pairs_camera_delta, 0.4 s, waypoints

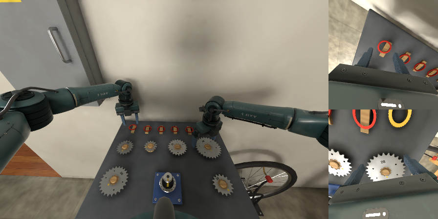R 196 154 562, 0 81 58, 92 -22 32, 110. L -186 70 636, -1 81 58, 98 -12 18, 57. Base. Head 0 35. Camera 481, 0 -81 -58

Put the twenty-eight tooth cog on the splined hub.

R: position x=+2 y=+7 z=+0 | L: position x=+0 y=+0 z=+0 | base forward=+0 left=+0 turn_left=+0.0 | head pan=-0.1 tilt=+0.0
